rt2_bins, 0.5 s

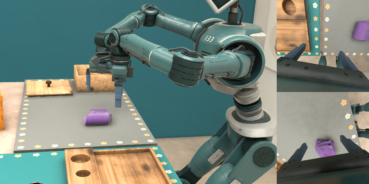R 519 -109 901, 0 0 -100, -100 7 0, 110. L 443 226 973, 0 -1 -100, -1 -100 1, 110. Base. Camera 411 1560 1412, -2 -95 -30, -100 1 4

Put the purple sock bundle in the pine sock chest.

0 130 206 116 129 128 125 0 128 128 128 128 128 128 1 128 128 128
